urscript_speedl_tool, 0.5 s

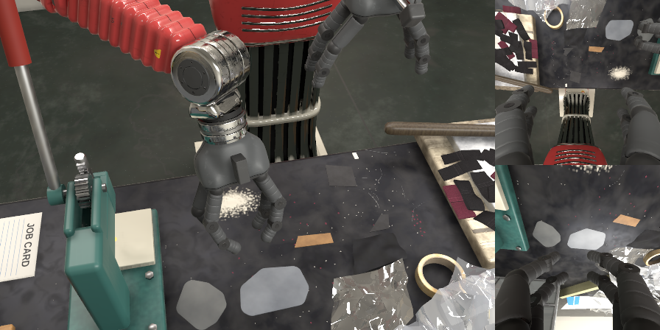R -9 557 366, 16 92 -36, 93 -1 37, 40, tips 18 -34 147, 18 23 147, -18 23 147, -18 -23 147. L 161 406 542, 0 100 0, -98 0 -18, 126, tips 18 74 147, 18 -74 147, -18 -74 147, -18 74 147. Camera 682, -1 75 66, 100 1 0

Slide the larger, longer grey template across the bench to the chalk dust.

speedl(in_tool([-0.064, 0.033, 0.160, -0.02, -0.27, -0.12]), a=5) # right
rq_move(212) # right
set_thumb([0.000, 0.021, -0.001]) # right
set_index([0.000, -0.001, -0.002]) # right
set_middle([0.000, -0.001, -0.002]) # right
set_ring([0.000, 0.001, -0.002]) # right
speedl(in_tool([0.000, 0.000, 0.000, 0.00, 0.00, 0.00]), a=5) # left
rq_move(0) # left
set_thumb([0.000, 0.000, 0.000]) # left
set_index([0.000, 0.000, 0.000]) # left
set_middle([0.000, 0.000, 0.000]) # left
set_ring([0.000, 0.000, 0.000]) # left
